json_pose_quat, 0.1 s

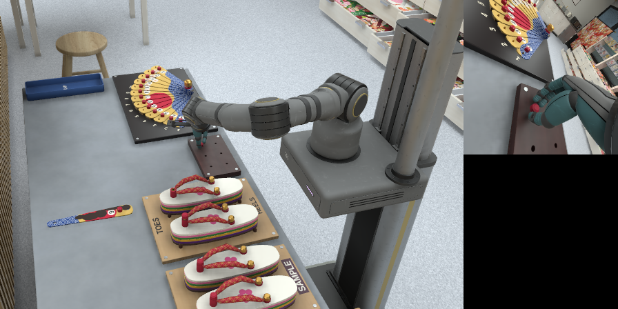R 363 -276 18, -1 -1 -100, -49 -87 2, 19, tips 12 24 104, 20 55 106, 5 55 105. Base. Camera 733 1031 984, -27 -75 -60, -95 31 5
{"arm": {"position": [0.363, -0.276, 0.018], "rotation": [0.007, 0.967, -0.254, -0.002], "gripper": 0.019, "thumb": [0.012, 0.024, 0.104], "index": [0.020, 0.055, 0.106], "middle": [0.005, 0.055, 0.105]}, "base": [0.000, 0.000, 0.000]}

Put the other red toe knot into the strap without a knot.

{"arm": {"gripper": 0.013, "thumb": [0.013, 0.027, 0.105], "index": [0.020, 0.050, 0.106], "middle": [0.005, 0.051, 0.105]}}
